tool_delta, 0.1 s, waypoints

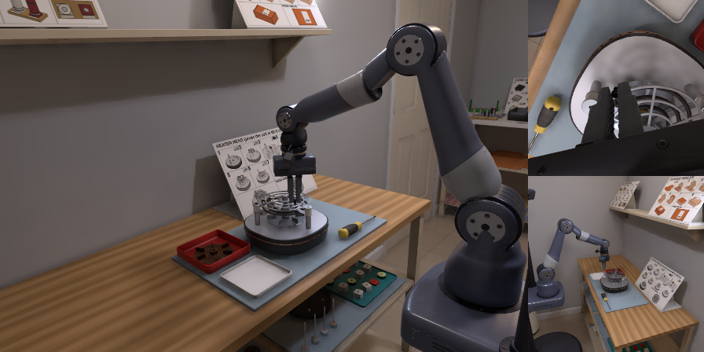R 66 391 978, 0 100 0, -100 0 -7, 8. Base. Camera 571, -2 31 95, 100 5 0

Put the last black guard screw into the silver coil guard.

R473459498500499441492 B500500500
